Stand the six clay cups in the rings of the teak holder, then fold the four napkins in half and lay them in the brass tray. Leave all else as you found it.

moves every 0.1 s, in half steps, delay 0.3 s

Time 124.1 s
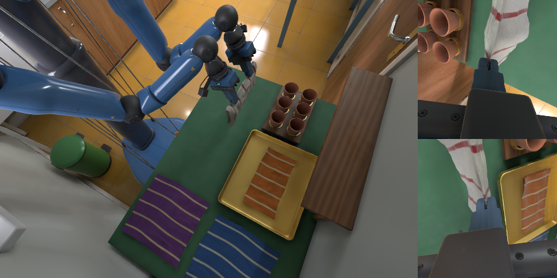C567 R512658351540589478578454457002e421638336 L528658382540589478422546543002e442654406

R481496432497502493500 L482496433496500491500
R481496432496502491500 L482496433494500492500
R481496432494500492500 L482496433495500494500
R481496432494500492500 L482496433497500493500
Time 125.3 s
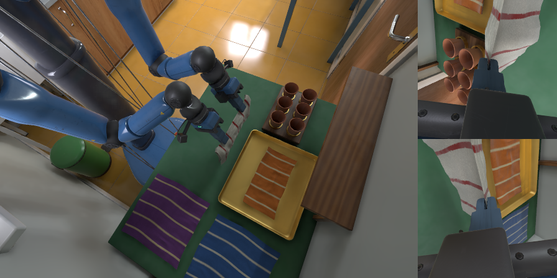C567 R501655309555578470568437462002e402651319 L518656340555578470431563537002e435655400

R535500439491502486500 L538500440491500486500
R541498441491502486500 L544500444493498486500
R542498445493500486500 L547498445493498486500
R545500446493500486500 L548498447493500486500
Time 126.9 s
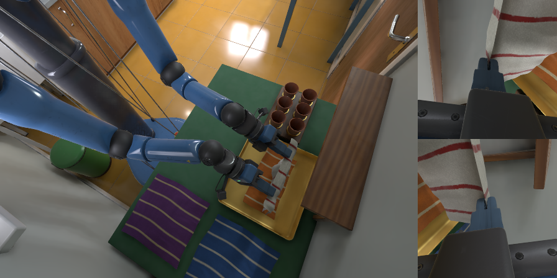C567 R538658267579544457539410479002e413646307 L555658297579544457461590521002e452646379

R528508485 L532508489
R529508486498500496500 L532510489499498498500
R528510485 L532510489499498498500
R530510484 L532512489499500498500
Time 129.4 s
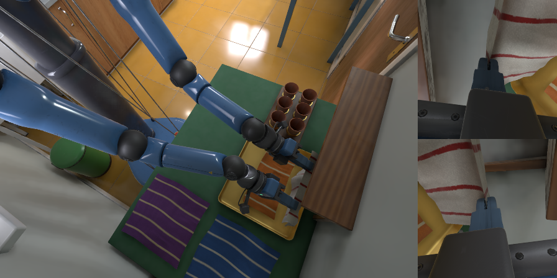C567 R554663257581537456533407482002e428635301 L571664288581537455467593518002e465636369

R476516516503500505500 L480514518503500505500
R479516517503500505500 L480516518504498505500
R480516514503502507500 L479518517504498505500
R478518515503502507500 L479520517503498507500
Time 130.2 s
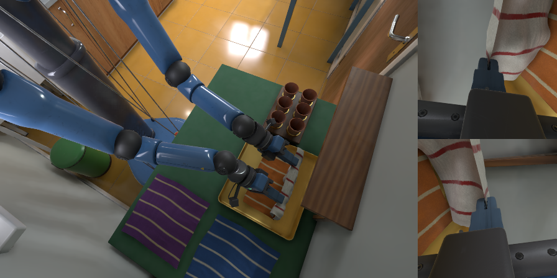C567 R545670263578546457540411478002e421640304 L562670294578546458460589522002e459642374

R478520510505500511500 L479522512507500510500
R478520510505500511500 L479522512505498511500
R479522512505500511500 L479520512505498511500
R479524512505500511500 L479522512508500512500
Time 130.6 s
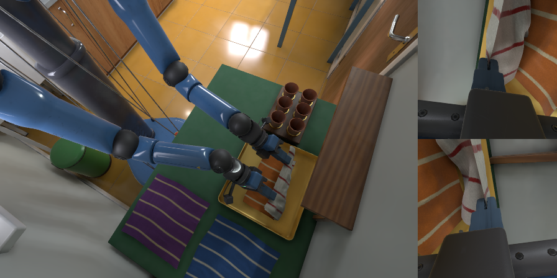C567 R540675266574553459547415474002e418642305 L557675297575553460454585526002e456644376

R480524509508500512500 L481524511508500512500
R480522509508502512500 L481524511506500513500
R480522509506502513500 L479522512506500513500
R479522512505500511500 L480520514507500510500
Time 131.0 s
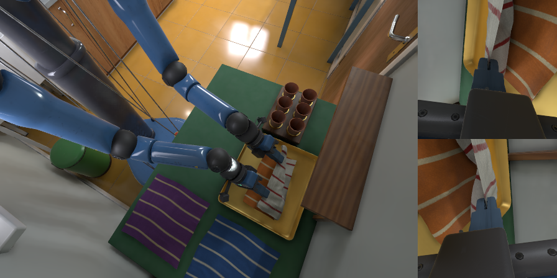C567 R536680269570561462554421471002e416644306 L552680299570561463446579529002e455645377

R477518513505500511500 L477518513506500508500
R475516512504500509500 L476518514504500509500
R475514512504500509500 L476514514504500509500
R476512514503500507500 L477510513505500506500
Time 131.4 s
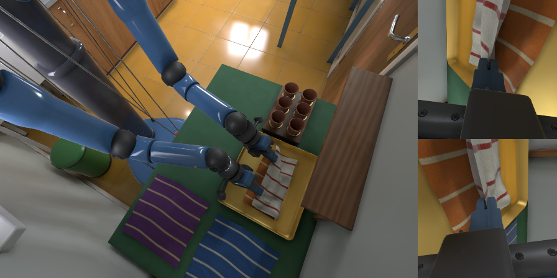C567 R531685271564568465560427467002e415644306 L548685302564568465440573533002e454646378

R478508510503500505500 L481508511504500505500
R484506508502500504500 L485506509502500504500
L492504506
R498500501
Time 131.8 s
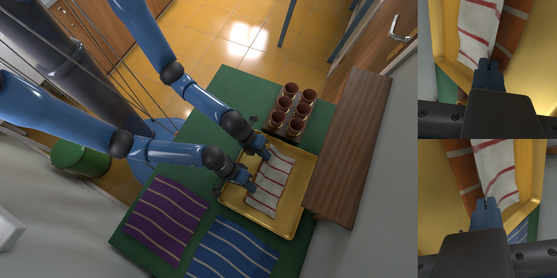C567 R526688274560573467564432465002e412646307 L543688304560573468436568535002e451647380

hold
hold
R500498500500500500516 L500498500500498500516
hold
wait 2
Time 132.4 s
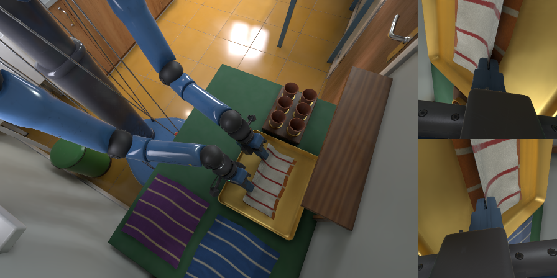C567 R524688275559574468565433465002e411647307 L541689305559574468435567536002e450648381

R500500500
hold
hold
hold
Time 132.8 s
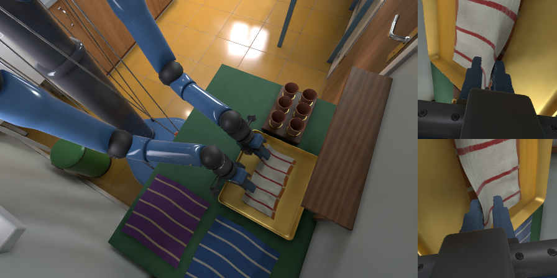C567 R524688275559574468565433465018e411647307 L541689305559574468435567535018e450648381

R495492503 L495494503
R489486505 L490488507
R486484509 L486484509
R485484509 L484482508
R482484509501500502500 L482484509501500502500
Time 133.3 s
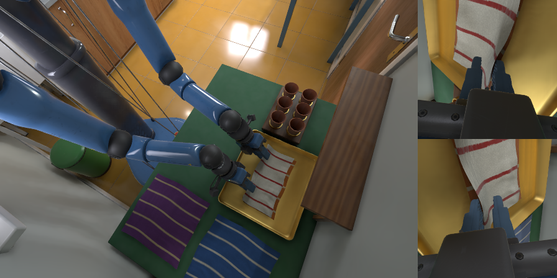C567 R524687275559574468565433465018e411647307 L540688306559574468435567535018e450648381

R481482507502500504500 L481484507502502504500
R475482507505500506500 L474482506506502508500
R466484507508500512500 L464482508508500512500
R457482507507500514500 L457482507507500514500
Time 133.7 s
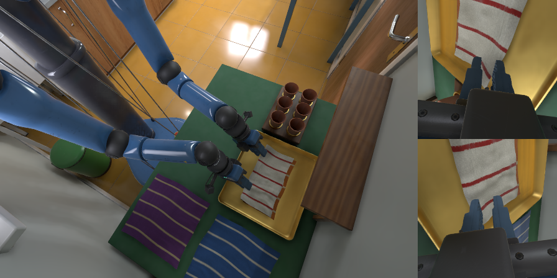C567 R520684277558575468566433465018e408648308 L537684308559575468434567535018e448649383

R455482508509500515500 L457484507508500516500
R461486507509500514500 L461486507509500515500
R469490504506500513500 L469488504508500512500
R478492501504500509500 L478492501504500509500
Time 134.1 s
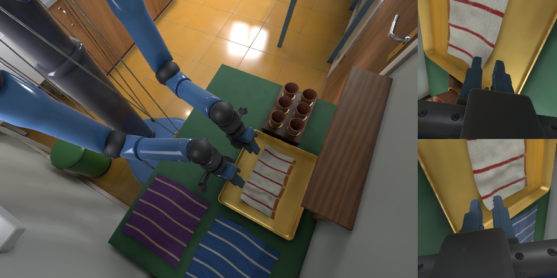C567 R512680278552581472571441461018e405649308 L529680309551581472429558539018e446650384

R487494502503500505500 L486494502503500505500
R493498503502500504500 L492496502502500504500
R496498502
R500498500
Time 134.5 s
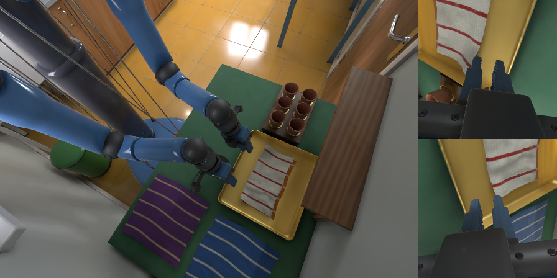C567 R506678279545586476575449459018e404650308 L523678310544586476424551542018e446649382

hold
R499500498500500500532 L500500500500500500532
R489500496501500502500 L491500495
R477502489502500504500 L477502489502500504500
R458504480503500507500 L457504478503500507500
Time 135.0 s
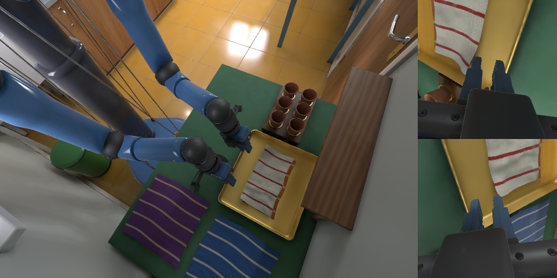C567 R505677279544587476576450459018e404650308 L522678310543587477424549542018e446649382

R440506471504500509500 L439504469504500509500
R425508462507502510500 L424506461505500511500
R414510459508502512500 L413508457506500513500
R412510458507500514500 L410508454509500514500
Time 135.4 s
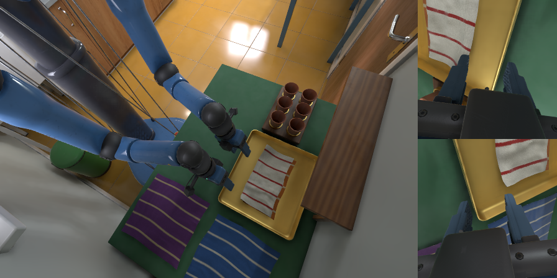C567 R498678276541589478578454458050e402651307 L515679307540589478422546543050e445649381

R411510456507500514500 L410510454509500514500
R412510455507500514500 L412510453507500514500
R414512454508500516500 L413510452507502514500
R418514452508500516500 L418512452507502514500
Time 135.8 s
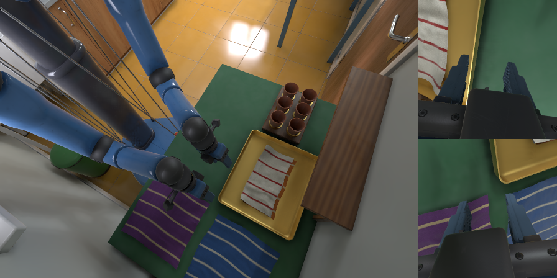C567 R480680267532593483582463455050e393653306 L496680297532593483418536545050e442648376

R423514450507500514500 L423514450507500514500
R425514449507502514500 L426516446507500514500
R427516448507502514500 L428516446507502514500
R431518447507502514500 L431516448507502514500
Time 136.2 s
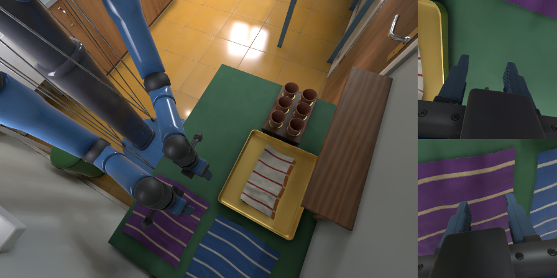C567 R461683256522597488585476453050e386654305 L477683286522597488415525547050e439645368

R434516449506502513500 L434514449506500513500
R442514457505500511500 L441512455505500511500
R450512464505500511500 L452512463505502511500
R462516476505500511500 L465518477505502511500
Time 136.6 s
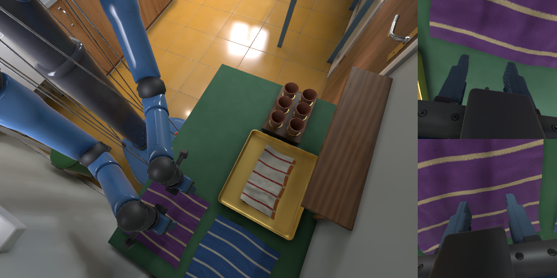C567 R443687243510599494586488451050e384654301 L460687273511599494413512548050e436637354

R474522488505500511500 L474522488504500509500
R485522496504502509500 L485520496503500507500
R492516502503500505500 L492516502503500505500
R497508504 L499510503500500504500
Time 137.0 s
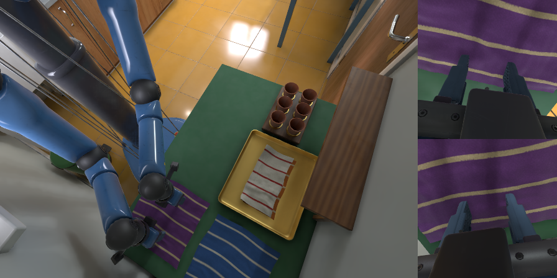C567 R435691238504600498587496451050e384654298 L452691268504600498413504549050e435632348

hold
L500498500500500500500
hold
R500500500
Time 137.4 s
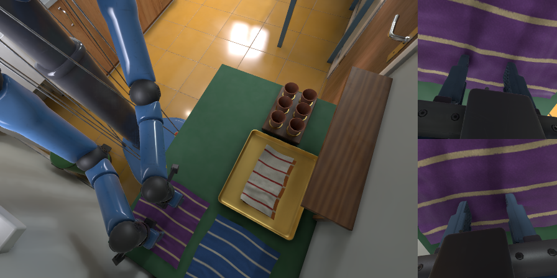C567 R434694238500600500587500451050e384654298 L451694267500600500413500549050e435630346

R502502499 L500502500
R504506498 L502504499
R504506498 L502506499
R500506500 L501506502
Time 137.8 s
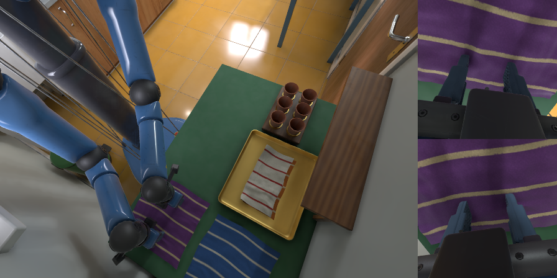C567 R434694238500600500587500451050e384654298 L451694267500600500413500549050e435630346

R500504500 L500506500
R500504500 L500506500
R500506500 L500504500
R498506501 L498506501
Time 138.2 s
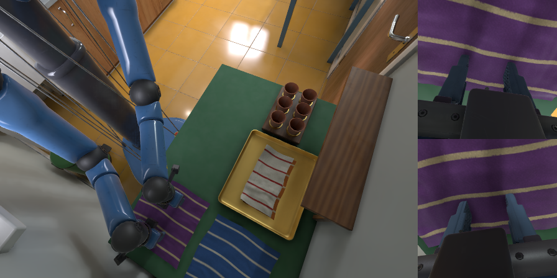C567 R434695238500600500587500451050e384654298 L451695267500600500413500549050e436630346

R500506500 L500506500
R500506500 L500506500
hold
hold
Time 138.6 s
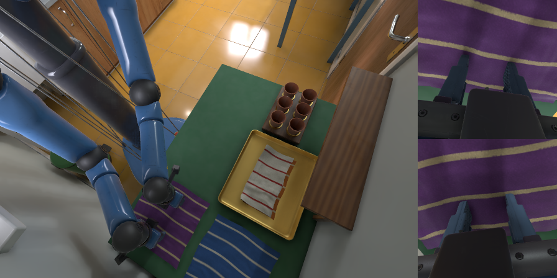C567 R434696238500600500587500451050e384654298 L451696267500600500413500549050e436629345

L500508500
hold
hold
R500506500500500500497 L500506500500500500497
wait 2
L500506500500500500497
R500506500500500500497
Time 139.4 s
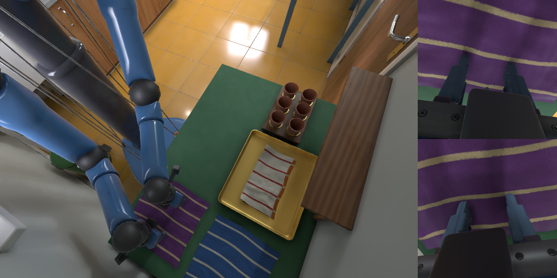C567 R434696238500600500587500451050e385654298 L451696267500600500413500549050e436629345

L500508500500500500497
R500506500500500500497
L500506500500500500497
R502508499500500500497
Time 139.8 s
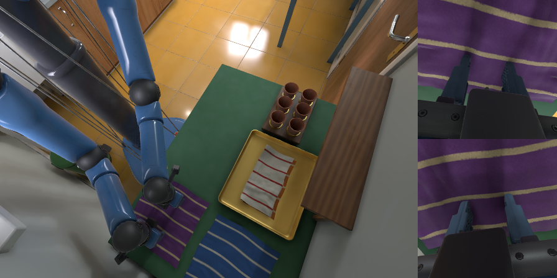C567 R434696238500600500587500451046e384654298 L451696267500600500413500549046e436629345

R502506499 L501508502500500500497
R502506499500500500497
L501506502500500500497
R500506500500500500497
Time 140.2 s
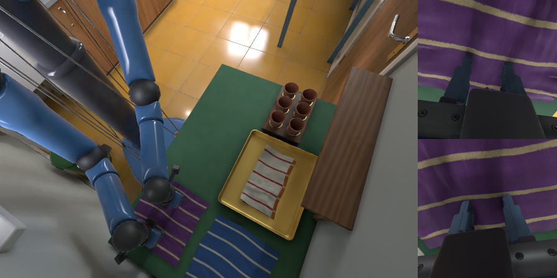C567 R434696238500600500587500451042e384654298 L451696267500600500413500549042e436629345

L502508499500500500497
R500506500500500500497
L501508502500500500497
R502506499502500499497 L501506502
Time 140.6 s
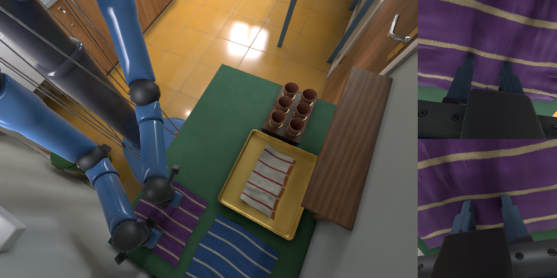C567 R434696238500600500587500451038e384654298 L450696267500600499413500549038e436630346

R502508499 L503506501502500499497
R502508499500502500497 L503508501
R502506499 L500508500500500500497
R502506499500500500497
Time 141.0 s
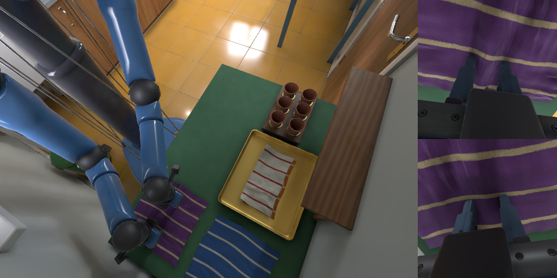C567 R434696238500600500587500451034e384654298 L450696267500600499413500549034e436630346

L503508501500500500497
R500506500500500500497
L501506502500500500497
R502508499500500500497
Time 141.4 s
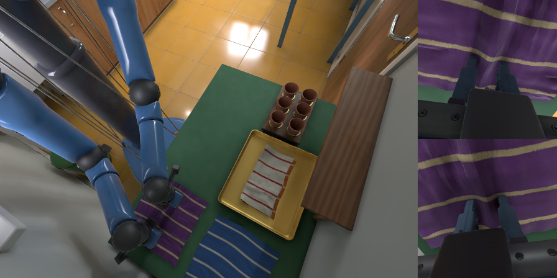C567 R434696238500600500587500450031e384654298 L451696267500600500413500549030e436629345

L500508500500500500497
R500506500500500500497
L502508499500500500497
R501506497500500500497
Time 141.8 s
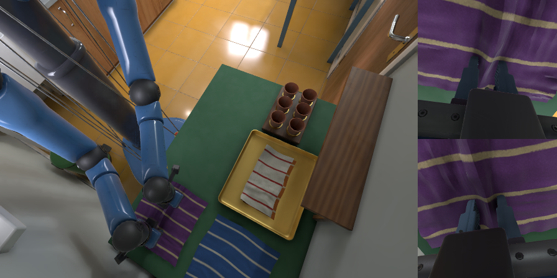C567 R434696238500600500587500450027e384654298 L451696267500600499413500549026e436630346

L503508501500500500497
R502508499500500500497
L501508502502500499497
R502506499500500500497
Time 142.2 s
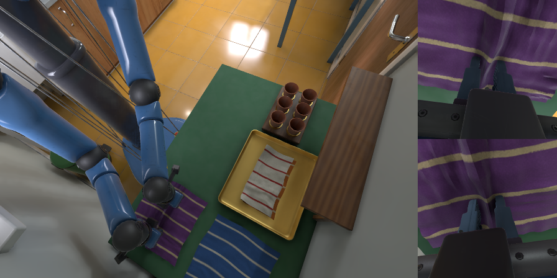C567 R434696238500600500587500451023e384654298 L451696267500600500413500549022e436629345

L502508499500500500497
R502508499500500500497
L503508501500500500497
R499506498500500500497
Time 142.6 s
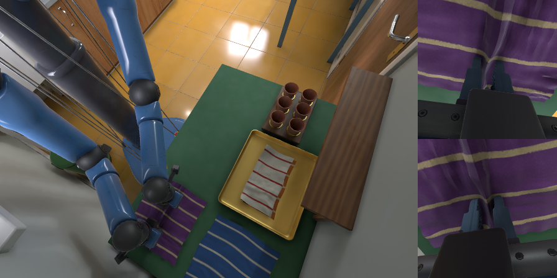C567 R434696238500600500587500451019e384654298 L450696267500600500413500549018e436629345

L501506502500500500497
R502508499500500500497
L501508502500500500497
R502506499500500500497
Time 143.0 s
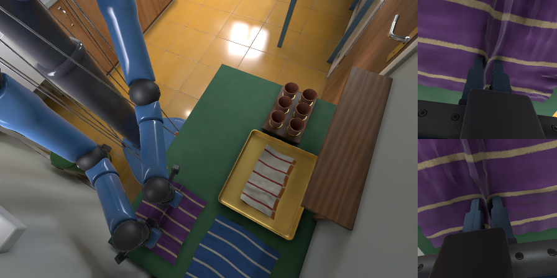C567 R434696238500600500587500451015e384654298 L451696267500600500413500549014e436629345

L502508499502500499497
R501506497500500500497
R501508497 L501508502500500500497
R500508500500500500497
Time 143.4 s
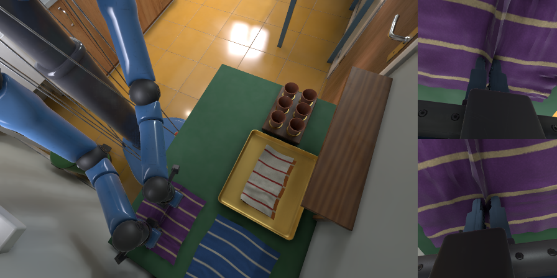C567 R434696238500600500587500451012e384654298 L450696267500600499413500549009e436630346

hold
R500506500500500500497
hold
R500508500 L501508502500500500507
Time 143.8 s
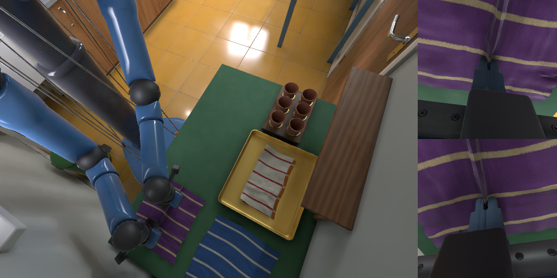C567 R434696238500600500587500451003e384654298 L451696267500600499413501549002e436630345

hold
hold
R500506500501500502507
hold
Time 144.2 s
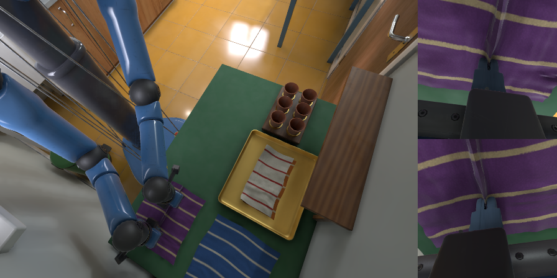C567 R434696238500600499587500451002e384654298 L451696267500600499413501549002e436630346

hold
R500508500
hold
hold
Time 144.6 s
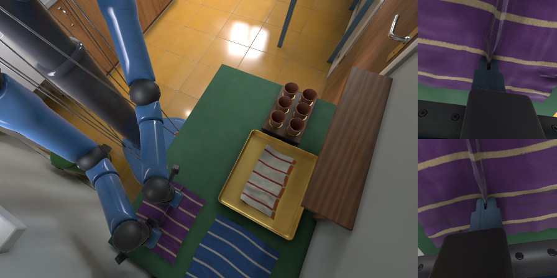C567 R434696238500600500587500451002e385654298 L451696267500600499413501549002e436630346

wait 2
R500500500501500497504 L500500500501500497504
R500490500500500496500 L500490500
R500480500497500495500 L500480500498500496500
R500474500497500493500 L500474500497500493500
R501472502497500493500 L501472502497498493500
